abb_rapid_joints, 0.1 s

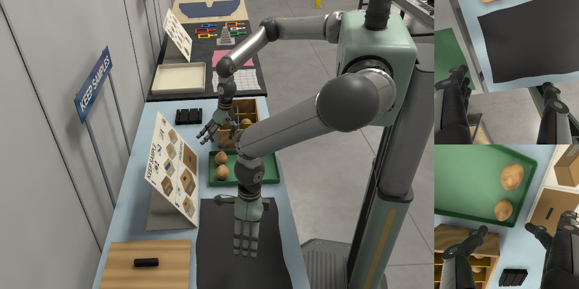R joints 80 28 -99 91 -68 -13 116, 557 -103 144, 12 8 -99, 81 56 15, 66, tips 0 -43 145, 23 96 135, 0 41 147, -23 97 134. L joints -21 120 -10 128 -47 4 -138, 348 439 229, 0 0 -100, 0 -100 0, 126, tips 0 76 145, 23 -74 147, 0 -74 147, -23 -74 147. Torso joints 890. Base. Camera 241 1103 1052, 22 -77 -60, -97 -23 -5
T_ROB_R: MoveAbsJ [80.2,27.7,-99.5,90.5,-68.2,-12.9,116.2], vmax, fine, tool0;
T_ROB_R: g_MoveTo 65.9;
T_ROB_R: Set_thumb [0.0,-42.6,144.9];
T_ROB_R: Set_index [23.0,95.8,135.0];
T_ROB_R: Set_middle [0.0,40.9,146.5];
T_ROB_R: Set_ring [-23.0,97.2,133.9];
T_ROB_L: MoveAbsJ [-20.9,119.5,-10.3,127.5,-47.4,3.6,-138.1], vmax, fine, tool0;
T_ROB_L: g_MoveTo 126.1;
T_ROB_L: Set_thumb [0.0,75.7,144.9];
T_ROB_L: Set_index [23.0,-74.1,146.5];
T_ROB_L: Set_middle [0.0,-74.1,146.5];
T_ROB_L: Set_ring [-23.0,-74.1,146.5];
Set_torso [889.5];
Set_base [0.0,0.0,0.0];

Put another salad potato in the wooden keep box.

T_ROB_R: MoveAbsJ [80.1,27.7,-99.5,90.4,-68.2,-13.0,116.3], vmax, fine, tool0;
T_ROB_R: g_MoveTo 66.3;
T_ROB_R: Set_thumb [0.0,-42.4,144.5];
T_ROB_R: Set_index [23.0,100.1,131.2];
T_ROB_R: Set_middle [0.0,40.8,146.5];
T_ROB_R: Set_ring [-23.0,102.4,128.7];
T_ROB_L: MoveAbsJ [-20.9,119.5,-10.2,127.6,-47.5,3.6,-138.1], vmax, fine, tool0;
Set_base [0.1,0.0,0.0];
